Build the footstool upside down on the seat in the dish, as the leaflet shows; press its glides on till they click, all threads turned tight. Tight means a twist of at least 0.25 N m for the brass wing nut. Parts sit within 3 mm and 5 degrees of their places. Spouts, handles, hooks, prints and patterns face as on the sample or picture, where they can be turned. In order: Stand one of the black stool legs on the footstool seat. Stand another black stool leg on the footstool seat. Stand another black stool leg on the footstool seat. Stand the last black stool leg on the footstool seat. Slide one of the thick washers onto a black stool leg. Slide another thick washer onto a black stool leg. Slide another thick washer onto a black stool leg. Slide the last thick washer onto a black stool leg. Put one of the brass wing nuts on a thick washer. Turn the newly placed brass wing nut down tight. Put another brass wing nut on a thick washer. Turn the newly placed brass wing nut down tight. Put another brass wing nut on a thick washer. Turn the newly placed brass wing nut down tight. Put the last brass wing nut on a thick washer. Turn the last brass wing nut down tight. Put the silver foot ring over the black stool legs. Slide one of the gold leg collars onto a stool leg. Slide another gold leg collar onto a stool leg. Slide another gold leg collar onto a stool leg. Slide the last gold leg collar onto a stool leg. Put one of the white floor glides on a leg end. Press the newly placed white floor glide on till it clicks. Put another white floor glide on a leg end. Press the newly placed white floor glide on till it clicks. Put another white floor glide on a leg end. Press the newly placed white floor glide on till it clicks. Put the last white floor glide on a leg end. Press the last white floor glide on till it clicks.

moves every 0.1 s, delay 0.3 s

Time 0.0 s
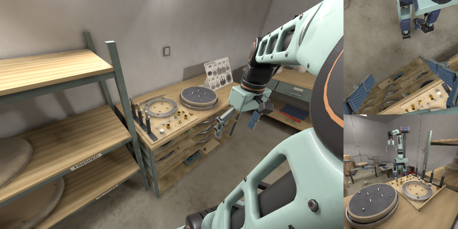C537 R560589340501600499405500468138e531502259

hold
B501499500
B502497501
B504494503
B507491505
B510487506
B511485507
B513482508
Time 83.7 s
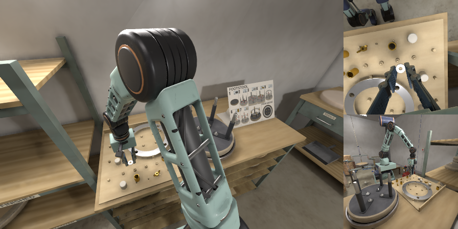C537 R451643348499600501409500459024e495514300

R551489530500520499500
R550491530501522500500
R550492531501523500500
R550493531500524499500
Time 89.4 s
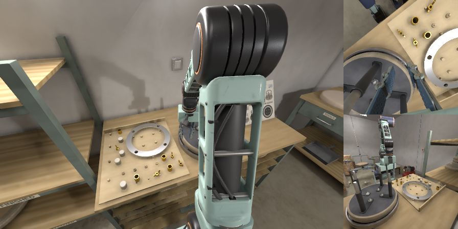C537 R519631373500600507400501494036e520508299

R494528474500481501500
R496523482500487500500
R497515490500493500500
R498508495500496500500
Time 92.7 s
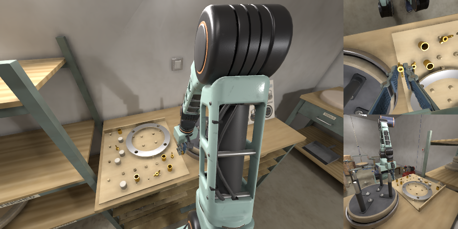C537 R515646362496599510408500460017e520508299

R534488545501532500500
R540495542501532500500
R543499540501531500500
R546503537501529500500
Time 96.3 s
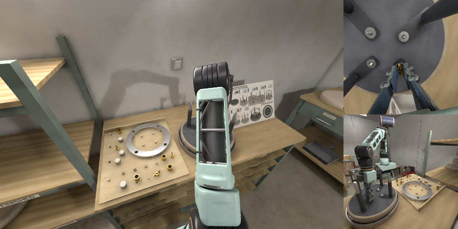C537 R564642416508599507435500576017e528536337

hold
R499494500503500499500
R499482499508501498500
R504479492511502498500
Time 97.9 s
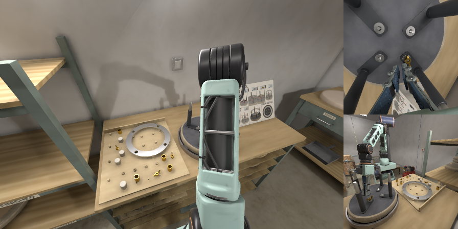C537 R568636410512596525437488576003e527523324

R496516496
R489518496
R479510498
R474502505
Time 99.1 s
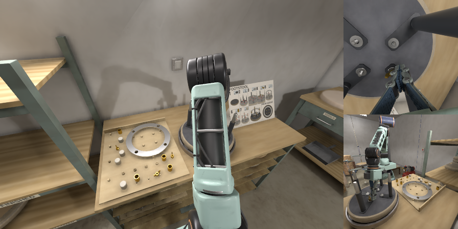C537 R559642420512596524437489577000e523530332

R515502471
R504501471
R486500475
R475500483e482490490
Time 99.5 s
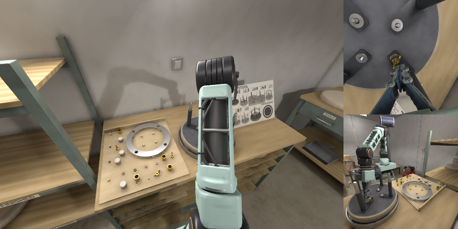C537 R568642420512596525437488576000e529531332

R471501496e480497497
R473500511
R477501521
R485500526
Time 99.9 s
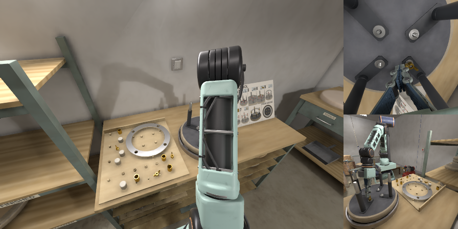C537 R566642409512596525437488576000e526524326

R502500528
R519500523
R526500517
R528500504
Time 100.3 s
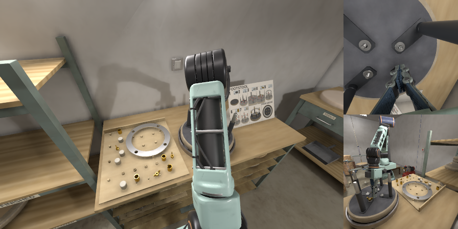C537 R557642414512596525437488577000e520528329

R527500488
R520501476
R511501471
R495500473
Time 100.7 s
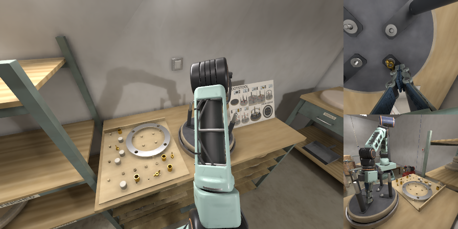C537 R564642422512596524437488577000e526533334

R482500476
R475501486
R472500502
R475501517
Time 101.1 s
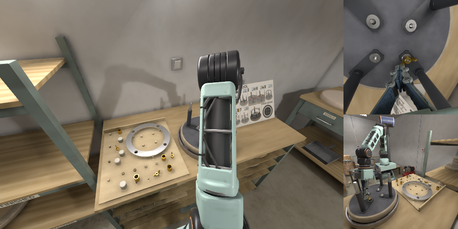C537 R570642412512596526437488576000e528527328

R480501525
R490500528
R508500527
R523500520
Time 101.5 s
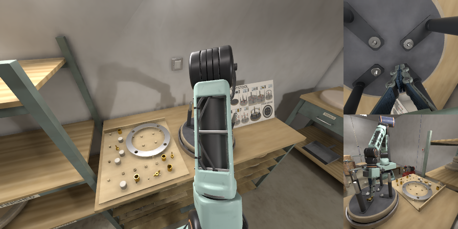C537 R560642411513596525437488577000e522525327

R529500513
R529500499
R526500484
R517501475
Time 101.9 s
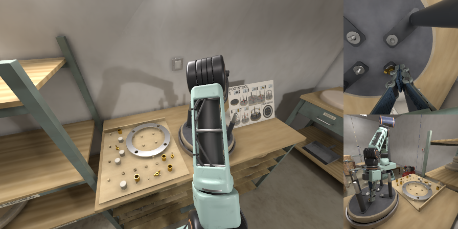C537 R561643421512596524437489577000e523532333

R504500472
R488500475
R477501479
R473501489
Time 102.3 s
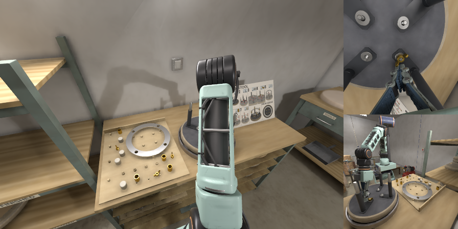C537 R571643417512596525437488577000e528530331

R475500507
R479500521
R484500528
R495500530
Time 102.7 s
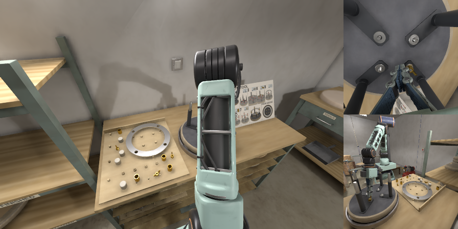C537 R563643408512596525437488576000e524524325

R513501526
R525500517
R530500505
R528500492
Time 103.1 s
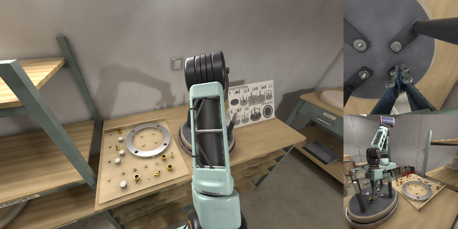C537 R557643418512596524437489577000e521529331

R525500481
R515501474
R498500472
R482500477
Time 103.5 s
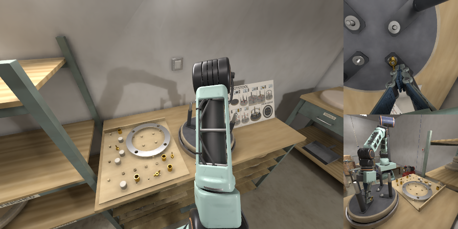C537 R567643421512596525437488576000e527532333

R473500482
R477495490496500501500
R490485499491500504500
R501483511488500506534
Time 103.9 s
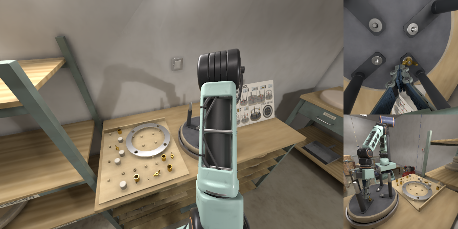C537 R568643411512596526437488576000e527526327

R507490524486500507500
R506499525489500506500
R504502514
hold
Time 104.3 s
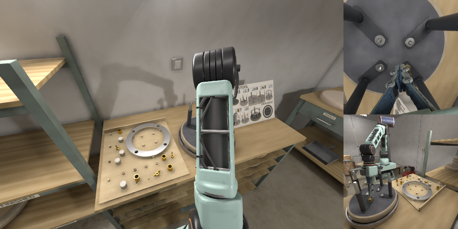C537 R562639409509598518437492577000e525527328

hold
hold
hold
hold
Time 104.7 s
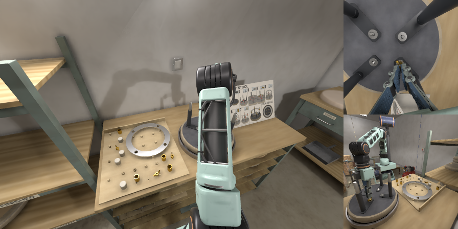C537 R564638416503600505438498578013e529536337

R500507500500491499500
R500514500499484499500
R500514500499489499500
R500509500500497500466
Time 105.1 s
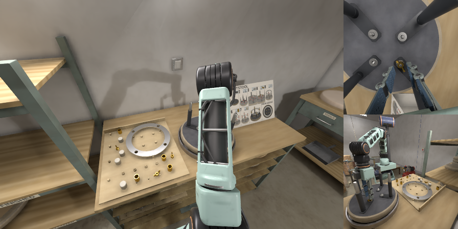C537 R564638416503600506438497578034e529536336

R499506500
hold
hold
hold
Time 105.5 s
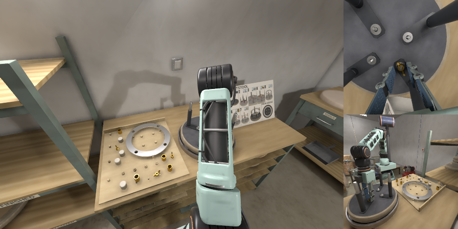C537 R564643416503600505427499568032e531538338

hold
R500499500500504500500
R500499500501524501500
R500499500501545503500
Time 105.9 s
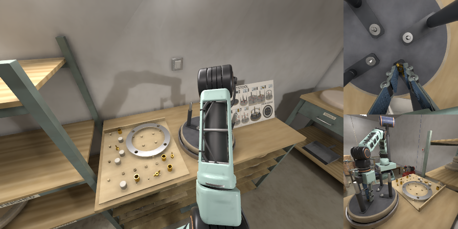C537 R564643416503600505427498568017e531538338

R500499500501551503500
R500499500502548503500
R500499500502539502500
R500499500502530502500
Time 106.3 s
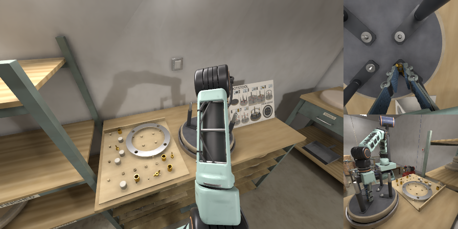C537 R564643416503600505454497589016e528539338

R500499500501518501500
hold
hold
hold
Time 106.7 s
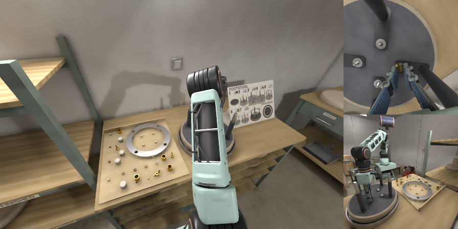C537 R564643416503600505505495600016e524540340

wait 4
R501499500501502500516
hold
hold
hold
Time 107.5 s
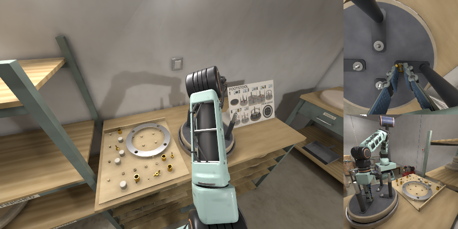C537 R564643416503600504514495599016e524541340

R499500500
hold
R500494500
R500484500
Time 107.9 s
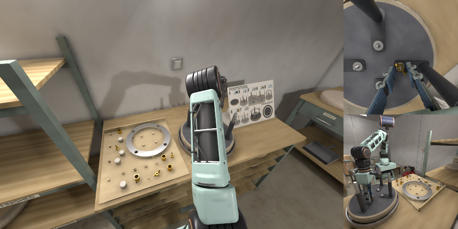C537 R564643416503600505516495599032e524541340

R496475498500498500500
R490471493500494500500
R478473485500488500503
R464479476499483500503
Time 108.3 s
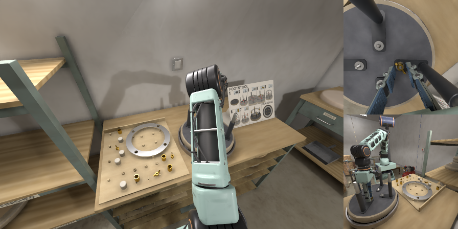C537 R564640416503600505516494599032e524539339

R453489472499479499500
R447499471499476499500
R446508474499474499500
R445514478499472499500
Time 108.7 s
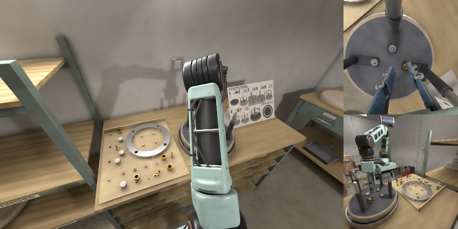C537 R555629410502600506500494600035e519529330

R443516483499471499500
R444516488499471499500
R442517490499469499500
R443516491500469499500
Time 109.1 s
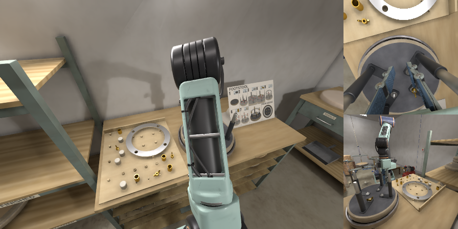C537 R532631399502600506461495592035e512520319

R442514491500468499500
R442512492501469499500
R442511492501469499500
R440510491501468499500
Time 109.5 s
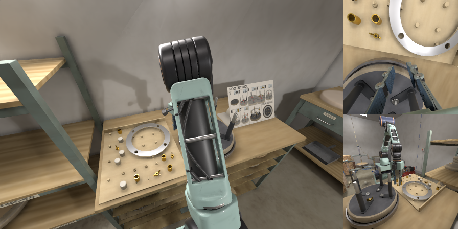C537 R507638394501600506424497565035e505519316

R440508491501468500500
R442508491501470500500
R441507491501471500500
R441506490501471500500
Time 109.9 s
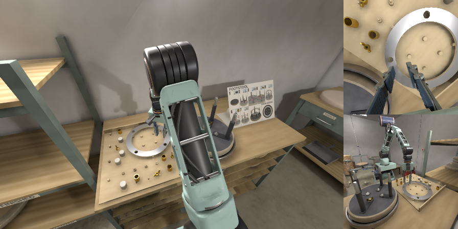C537 R481643390500600508403499522035e498521316

R440505489501472500500e478512501
R442505489501475500500
R443505488501477500500
R448504489501480501500
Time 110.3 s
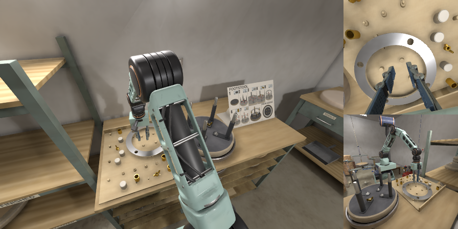C537 R455646386497600508403499477035e491526317

R456503491501484501500
R465503493501488501500
R473502494500492501500
R484501496500496501500
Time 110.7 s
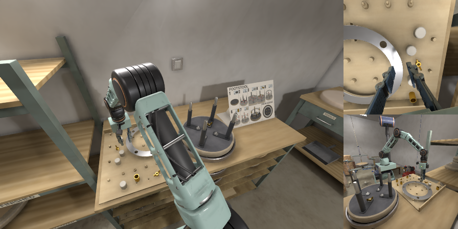C537 R433648382496600508415500447035e481532318

R491501498500497501500
hold
R499500500500500500500
hold
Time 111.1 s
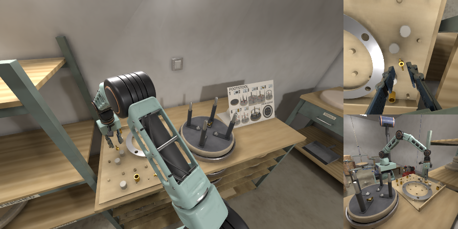C537 R419649379494600508424500435035e476536318

hold
R501508503501501500500
R502515505501502500500
R501521503
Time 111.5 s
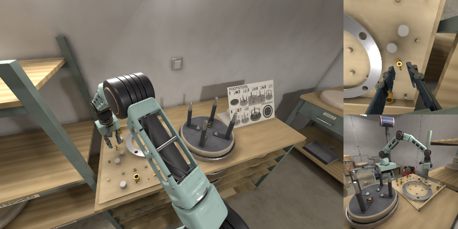C537 R417650379493599507426500433035e476537318

R500521502
R500517500
R501510500
R500504500
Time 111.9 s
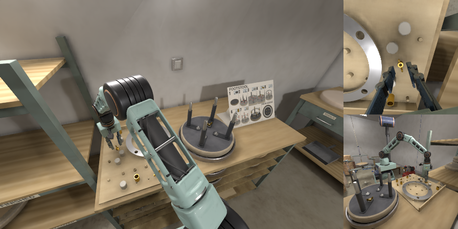C537 R418654380493599508424501435035e474539320

R500501500
R500500500501500500465
hold
R500500500500500500500
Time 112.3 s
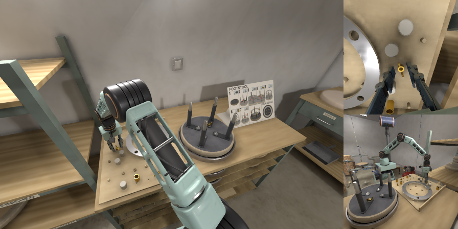C537 R418660380493599508424500435035e473542321

hold
hold
hold
hold
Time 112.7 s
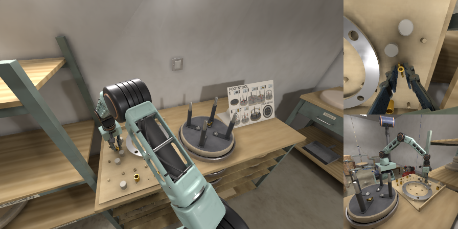C537 R418660380493599509424501435018e473541321

hold
hold
hold
R500501501
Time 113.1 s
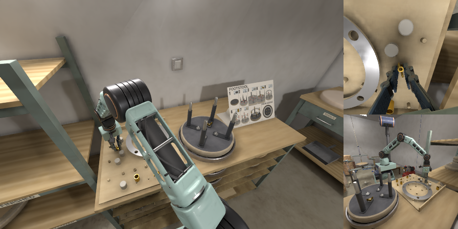C537 R418660380493599509424501435017e473542321

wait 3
R502491500
R507480499
R522472499500497500500
R538471499500494500500
R549474500499490500500
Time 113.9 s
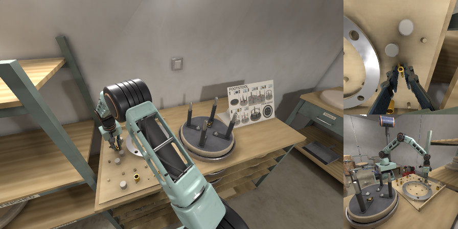C537 R418659380493599509424501435017e474541320

R556477500499485499500
R559481502499481499500
R561484504500479500500
R561486505499478500500
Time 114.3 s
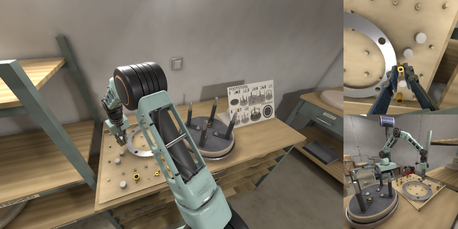C537 R433647380492599509430501428017e485529318

R560487506499477499500
R560487507499476499500
R561488507500475499500
R559489507500475500500
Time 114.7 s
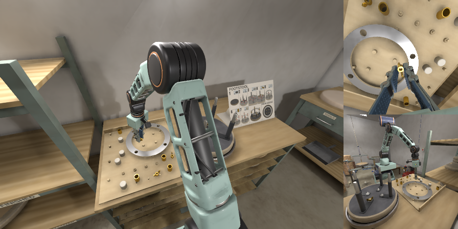C537 R458640381490599506455500411017e504520316

R559489509500475500500
R560491510499475499500
R561492510500475499500
R561494509500476499500
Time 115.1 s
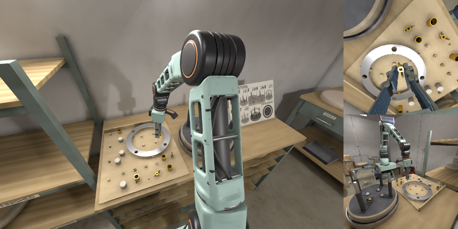C537 R485634384489599501490500401017e520516315

R561495508500477500500
R560498508500478500500
R560501507500480499500
R558505505500482499500
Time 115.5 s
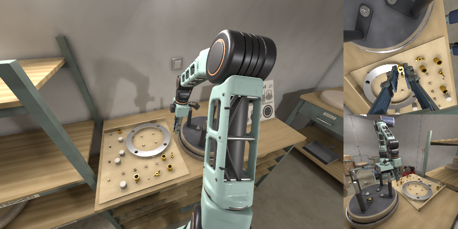C537 R508631388489599497522500402017e532517315

R552508503500485499500
R541510501500490499500
R531511500500494499500
R520510500501497499500
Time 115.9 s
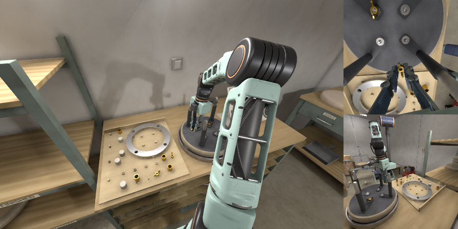C537 R534631391490599493551499414017e543521317

R511508499
R503504499
R501501500500500500500
R500500500
